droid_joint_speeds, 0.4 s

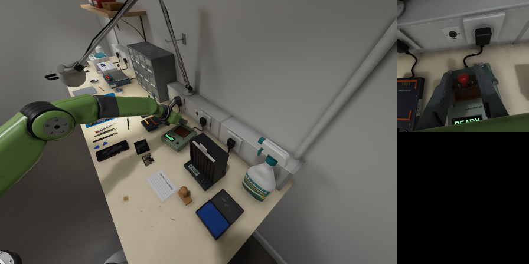R joints 25 66 54 -27 21 22, 644 -330 914, 58 -39 -72, -56 -83 0, 40. Camera 81 -471 1390, 71 8 -70, 11 -99 0

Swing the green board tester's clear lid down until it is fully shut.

[0.00, 0.15, -0.17, 0.26, 0.40, -0.44, 0.62]
